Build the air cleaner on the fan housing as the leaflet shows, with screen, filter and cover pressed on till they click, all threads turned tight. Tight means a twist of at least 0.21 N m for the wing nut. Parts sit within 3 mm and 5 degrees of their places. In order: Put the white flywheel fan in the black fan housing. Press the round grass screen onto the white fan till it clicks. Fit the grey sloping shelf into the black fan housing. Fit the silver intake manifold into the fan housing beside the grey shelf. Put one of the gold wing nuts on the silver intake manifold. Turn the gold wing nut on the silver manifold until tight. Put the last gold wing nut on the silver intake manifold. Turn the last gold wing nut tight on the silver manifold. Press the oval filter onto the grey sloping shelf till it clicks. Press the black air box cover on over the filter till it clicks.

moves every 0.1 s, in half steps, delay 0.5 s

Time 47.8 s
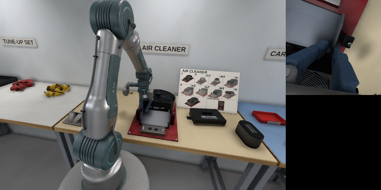C527 R501623432500600500401500517015e476497364

hold
R498490498
R498476498502502500500
R498452498502502500540
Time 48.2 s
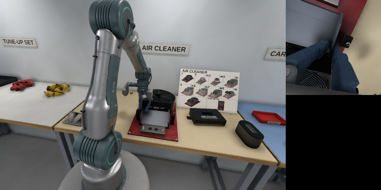C527 R501623432500600500401500517015e475497364

R498426498500502500540
R484418495500494500540
R453430487500480502540
R423452477498468504540
R404476470496460504535
R396494470496456504500
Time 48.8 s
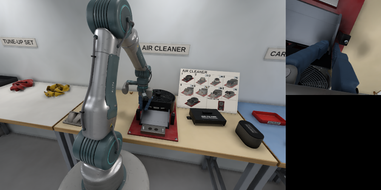C527 R500616432500600501402500518015e473495358

R392500470498454504500
R392500470498452504500
R392498468498452506500
R392498468496454506500
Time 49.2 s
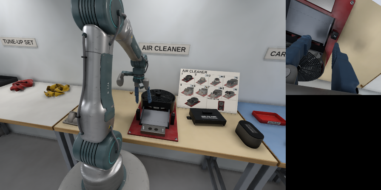C527 R489604429499600500400499502084e468492348

R392498468496454506500
R392500470496454506500
R392500470498454506500
R392500470498454506500
